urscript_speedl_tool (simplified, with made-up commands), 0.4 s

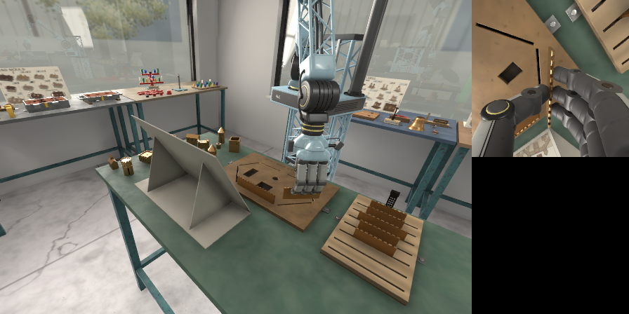R 224 389 548, 1 100 -9, 6 -9 -99, 0, tips 0 -12 176, 30 10 178, 0 10 178, -30 11 178. Base. Camera 483, 1 47 88, 100 -3 0

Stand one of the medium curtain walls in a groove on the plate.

speedl(in_tool([-0.020, -0.039, 0.052, -0.01, 0.01, -0.14]), a=5)
rq_move(255)
set_thumb([0.000, 0.000, 0.000])
set_index([0.000, 0.000, 0.000])
set_middle([0.000, 0.000, 0.000])
set_ring([0.000, 0.000, 0.000])
set_base([0.000, 0.000, 0.000])
